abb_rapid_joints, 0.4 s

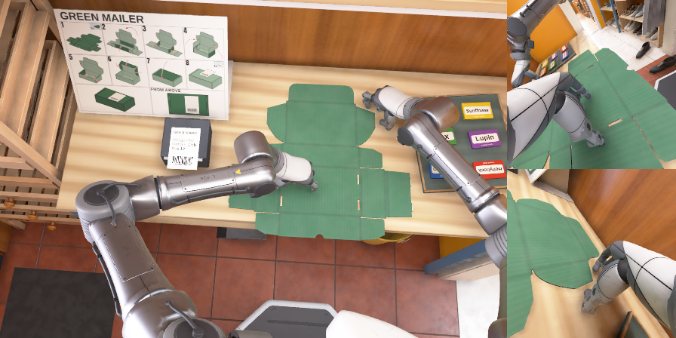R joints 40 31 -46 75 55 -42 -4, 740 -145 6, 7 11 -99, 75 65 12, 26, tips 15 22 122, 16 82 124, 7 47 80, -11 44 71. L joints 45 45 -71 110 71 -46 -19, 508 68 17, -5 -1 -100, -8 100 0, 58, tips 10 0 134, 15 -101 136, 7 -47 79, -11 -44 70. Torso joints 817. Base. Camera 128 144 1246, 33 3 -94, 7 -100 -1
T_ROB_R: MoveAbsJ [39.9,30.8,-46.1,75.0,54.8,-41.8,-4.4], vmax, fine, tool0;
T_ROB_R: g_MoveTo 26.2;
T_ROB_R: Set_thumb [15.0,22.0,121.8];
T_ROB_R: Set_index [16.4,81.8,123.6];
T_ROB_R: Set_middle [6.8,47.0,80.4];
T_ROB_R: Set_ring [-10.7,43.5,71.4];
T_ROB_L: MoveAbsJ [45.0,45.4,-71.2,109.8,71.0,-45.8,-19.2], vmax, fine, tool0;
T_ROB_L: g_MoveTo 57.5;
T_ROB_L: Set_thumb [10.3,-0.4,134.2];
T_ROB_L: Set_index [15.2,-101.4,136.1];
T_ROB_L: Set_middle [6.8,-47.0,79.0];
T_ROB_L: Set_ring [-10.6,-43.6,69.7];
Set_torso [816.7];
Set_base [0.0,0.0,0.0];

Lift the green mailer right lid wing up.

T_ROB_R: MoveAbsJ [40.2,30.2,-46.3,74.6,53.4,-42.3,-3.2], vmax, fine, tool0;
T_ROB_R: g_MoveTo 35.1;
T_ROB_R: Set_thumb [13.0,13.0,122.8];
T_ROB_R: Set_index [16.3,82.5,123.6];
T_ROB_R: Set_middle [6.8,47.1,80.6];
T_ROB_R: Set_ring [-10.7,43.5,72.1];
T_ROB_L: MoveAbsJ [44.7,44.7,-72.0,108.3,70.8,-46.0,-19.8], vmax, fine, tool0;
T_ROB_L: g_MoveTo 60.7;
T_ROB_L: Set_thumb [9.9,1.1,134.0];
T_ROB_L: Set_index [16.1,-102.9,135.8];
T_ROB_L: Set_middle [6.9,-47.0,78.3];
T_ROB_L: Set_ring [-10.6,-43.4,69.3];
Set_torso [815.5];
